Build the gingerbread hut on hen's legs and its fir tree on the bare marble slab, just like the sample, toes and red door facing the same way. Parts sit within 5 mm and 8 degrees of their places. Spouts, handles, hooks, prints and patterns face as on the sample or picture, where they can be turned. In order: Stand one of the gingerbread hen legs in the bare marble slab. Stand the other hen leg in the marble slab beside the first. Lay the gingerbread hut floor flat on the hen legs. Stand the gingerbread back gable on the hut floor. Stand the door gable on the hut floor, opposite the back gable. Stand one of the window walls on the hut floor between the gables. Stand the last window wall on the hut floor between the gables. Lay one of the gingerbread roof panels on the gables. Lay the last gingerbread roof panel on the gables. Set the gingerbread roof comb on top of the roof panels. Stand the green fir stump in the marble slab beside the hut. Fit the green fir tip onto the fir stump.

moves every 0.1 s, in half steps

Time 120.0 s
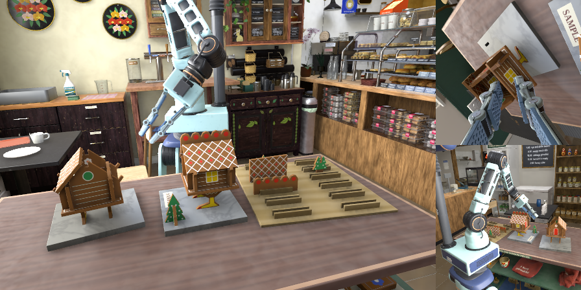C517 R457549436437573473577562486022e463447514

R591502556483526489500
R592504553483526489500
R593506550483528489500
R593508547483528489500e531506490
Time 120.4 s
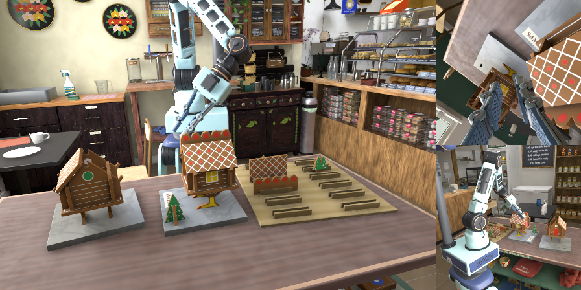C517 R474550446438574475577554466022e471446516

R597510546481528490500e533510485
R595512542481528490500
R599516540483528489500
R599516536484526491500
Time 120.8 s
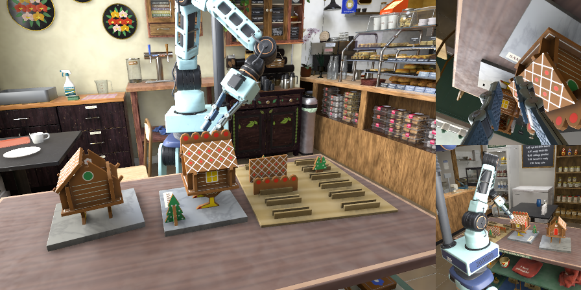C517 R498553457439576477571540441022e480448512

R600518530482526492500
R601520528481528490500e555534471
R599522524482526492500
R600522526484526491500
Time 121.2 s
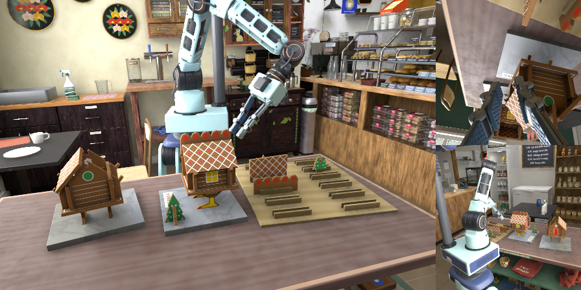C517 R520557463439576479559526424022e492455507

R602522525482526492500
R599522524482526492500
R601524523482526492500e567548489
R600524521482526492500
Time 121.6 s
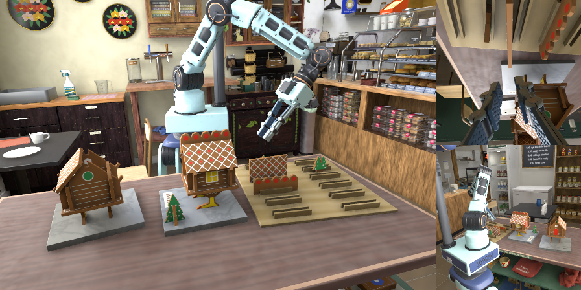C517 R542562469440577481544512411022e508465504

R594528522484526491500
R582532522485522492500
R562536514488516495500
R538534507494510497500
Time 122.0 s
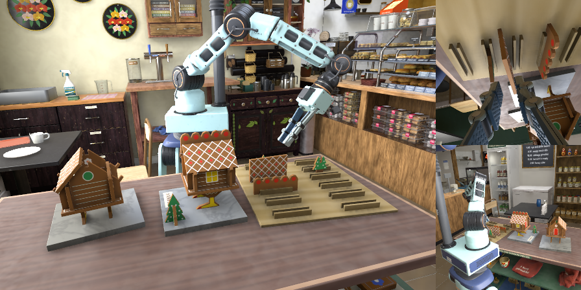C517 R557569473440578483530501405022e521476505

R518526504496504497500
R505516502
R500508500
hold
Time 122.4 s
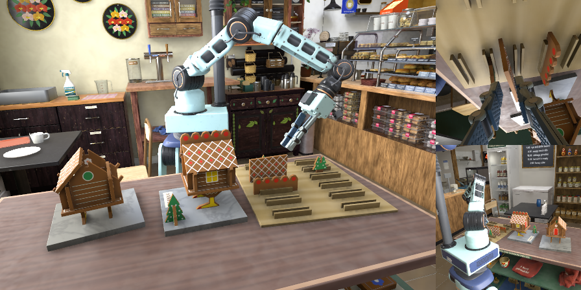C517 R559572473441578482529500404022e524479505

R500500500
hold
R500506500
R501516497499500498500
R501532497e503518489
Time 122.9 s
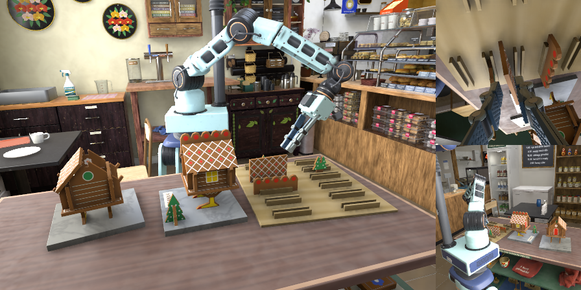C517 R559574473441579482529499404022e524479505

R502546499e507526487
R502546499500502500500e510526490
R500532500e508518494
R500518500
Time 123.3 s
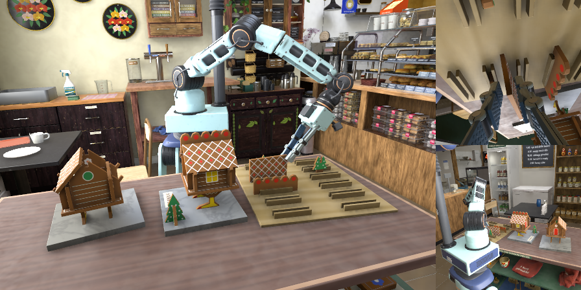C517 R559583473441579482528500404022e526485503

hold
hold
hold
R500500500500500500478
hold
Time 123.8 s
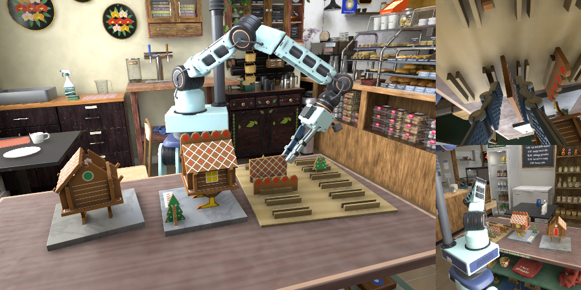C517 R559583473441579482528499404020e526485503

hold
hold
hold
hold
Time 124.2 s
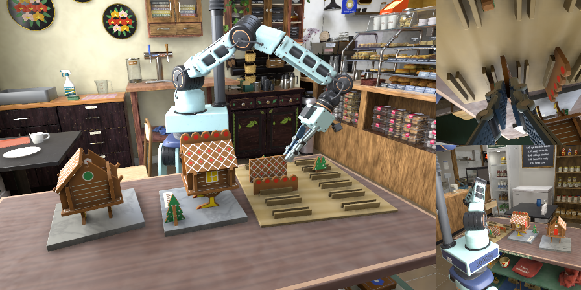C517 R559583473441579482528499404007e526485503

hold
hold
Re494504494
Re488512482
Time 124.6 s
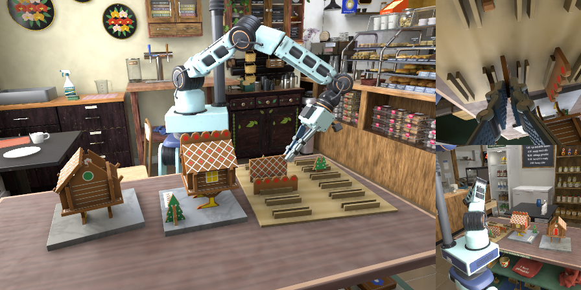C517 R559583473441579482528499404007e526485502

Re483518473
Re482522471
Re483524473
R500492500e485514481
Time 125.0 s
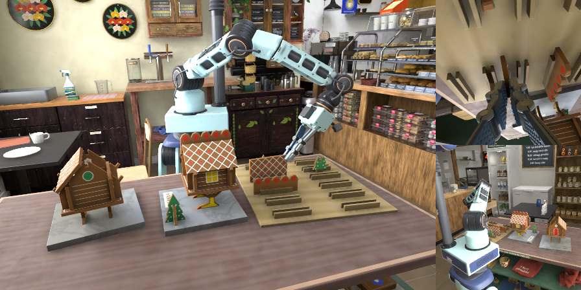C517 R559583473441579482528499404007e522490496

R500482500e490498494
R498468501e492484502
R499456503e489476506
R494436501500498500500e480462509
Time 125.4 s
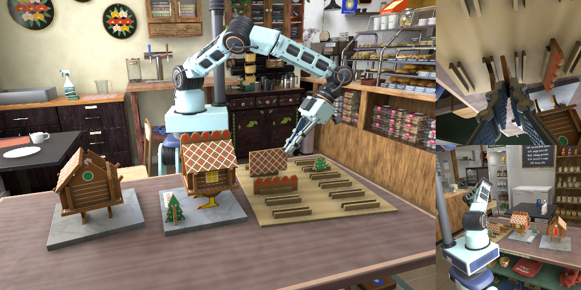C517 R559575473441579482528499404007e520487496

R485420501501496497500e466446509
R470410507503492494500e442426511
R452414512506490490500e421414513
R435424514509486486500e401408519
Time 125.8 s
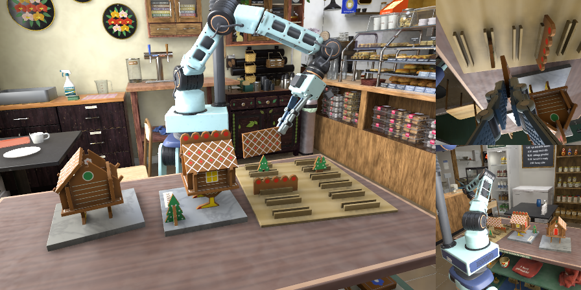C517 R551557475448583480535499406007e508472498

R421436517509482484500e385408530
R410450519509478484500e374410545
R407462521508478482500e373416564
R413472519507480483500e386428575
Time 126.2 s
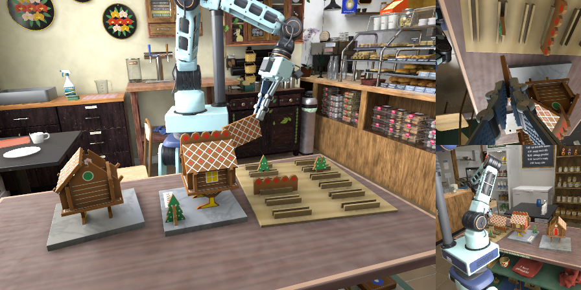C517 R534548478462590478548499413007e481452508

R425480517504482486500e410444578
R437484513505484488500
R445486511503486489500
R448488510502488492500e450474572
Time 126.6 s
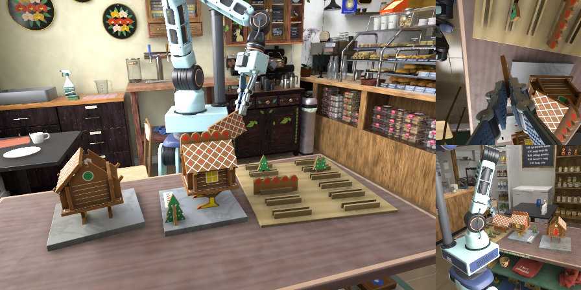C517 R518544481476594476560495420007e464441527

R453490509501488493500e442488549
R455492508502490492500
R451490510502488492500
R439486512501484488500
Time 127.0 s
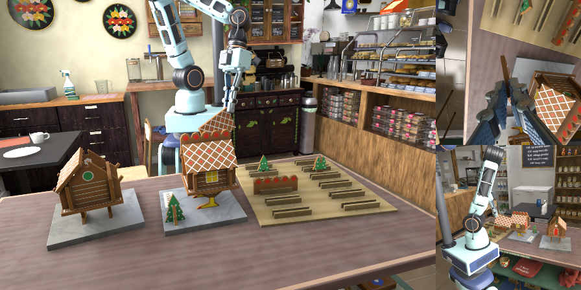C517 R508542484484596475567492427007e448440534

R423482514499480485500
R410480510499476482500
R403482505499474482500e321612535
R401486497497472481500e339630547
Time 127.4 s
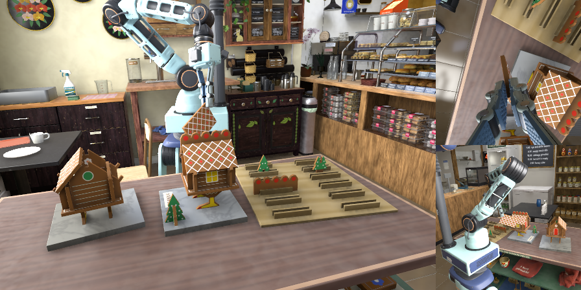C517 R488538485503596473578480441007e411458539

R402490487495472482500e362638560
R405496476492472481500e394640561
R409500465491472482500e418640555
R410502455491472482500e443630542
